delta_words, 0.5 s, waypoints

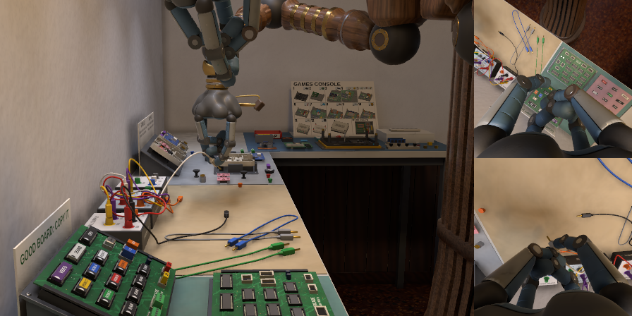R -56 259 1400, -3 100 -2, -75 -4 -66, 0, tips 0 20 150, 13 1 176, 0 -24 107, -13 1 176. L -11 17 811, 21 93 31, 97 -15 -19, 0, tips 0 -20 148, 20 0 179, 0 24 107, -20 0 179. Base. Camera 383, 0 18 98, 100 0 0

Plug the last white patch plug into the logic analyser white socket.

R left 66 up 22 away 53 tipnear 19 ccw 23 tipleft 14t500506493i488500493m500498506r512500492 L away 1t500494493i501500500m500501506r500500499 B500500500
